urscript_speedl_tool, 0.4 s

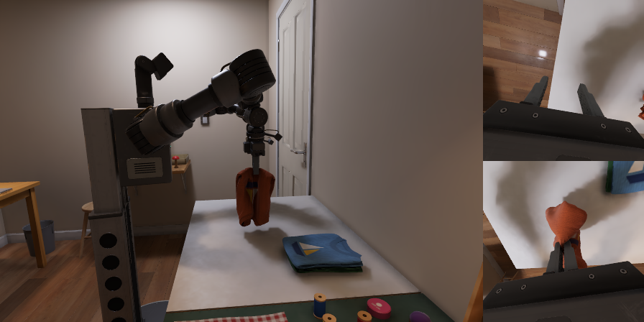R 50 224 1005, -1 99 11, 14 11 -98, 5. L 69 292 1377, 0 100 0, 6 0 -100, 58. Base. Camera 468, 0 18 98, 100 2 0

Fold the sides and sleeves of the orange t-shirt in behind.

speedl(in_tool([0.014, 0.018, -0.039, -0.03, 0.04, -0.20]), a=5) # right
rq_move(243) # right
speedl(in_tool([0.000, 0.000, 0.000, 0.00, 0.00, 0.00]), a=5) # left
rq_move(120) # left
set_base([0.000, 0.000, 0.000])
